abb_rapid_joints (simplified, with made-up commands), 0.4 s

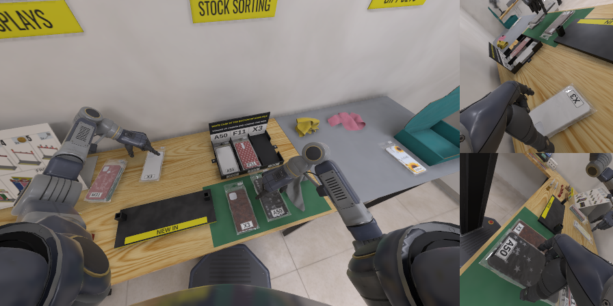R joints 67 37 -80 104 76 -99 -74, 343 -155 75, 0 0 -100, -27 96 0, 59, tips 15 -3 124, 15 97 126, 6 45 63, -10 43 56, -22 42 51. L joints 49 67 -63 35 91 -94 -103, 533 391 78, 0 0 -100, -9 100 0, 72, tips 15 12 123, 15 -105 124, 6 -44 74, -10 -40 66, -22 -39 59. Torso joints 603. Base. Head 0 53. Camera 108 1 656, 60 0 -80, 0 -100 0
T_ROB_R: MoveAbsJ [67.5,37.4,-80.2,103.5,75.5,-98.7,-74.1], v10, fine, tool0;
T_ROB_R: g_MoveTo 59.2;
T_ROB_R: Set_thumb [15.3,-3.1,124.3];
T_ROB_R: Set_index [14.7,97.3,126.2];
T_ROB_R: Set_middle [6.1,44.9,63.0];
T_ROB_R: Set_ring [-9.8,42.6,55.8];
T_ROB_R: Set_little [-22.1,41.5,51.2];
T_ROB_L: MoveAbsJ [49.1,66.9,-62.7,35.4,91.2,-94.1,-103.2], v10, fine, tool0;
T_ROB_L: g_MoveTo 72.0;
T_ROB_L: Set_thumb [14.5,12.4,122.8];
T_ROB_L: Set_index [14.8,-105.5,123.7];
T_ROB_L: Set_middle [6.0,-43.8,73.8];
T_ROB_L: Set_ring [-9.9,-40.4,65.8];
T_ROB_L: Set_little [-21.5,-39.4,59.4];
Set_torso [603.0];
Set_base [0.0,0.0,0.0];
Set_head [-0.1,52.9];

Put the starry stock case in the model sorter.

T_ROB_R: MoveAbsJ [48.4,44.2,-71.0,95.3,78.9,-94.3,-67.4], v200, fine, tool0;
T_ROB_R: g_MoveTo 44.3;
T_ROB_R: Set_thumb [14.8,5.1,125.7];
T_ROB_R: Set_index [14.8,91.3,127.1];
T_ROB_R: Set_middle [6.1,45.0,63.0];
T_ROB_R: Set_ring [-9.9,42.0,56.3];
T_ROB_R: Set_little [-21.6,41.1,51.5];
T_ROB_L: MoveAbsJ [49.1,67.0,-62.7,35.2,91.2,-94.1,-103.3], v10, fine, tool0;
T_ROB_L: Set_thumb [14.8,11.7,123.1];
T_ROB_L: Set_index [14.8,-105.7,124.0];
T_ROB_L: Set_middle [6.1,-43.8,73.9];
T_ROB_L: Set_ring [-9.9,-40.4,66.0];
T_ROB_L: Set_little [-20.9,-39.4,58.7];
Set_base [-0.1,0.1,0.0];
Set_head [0.1,52.9];
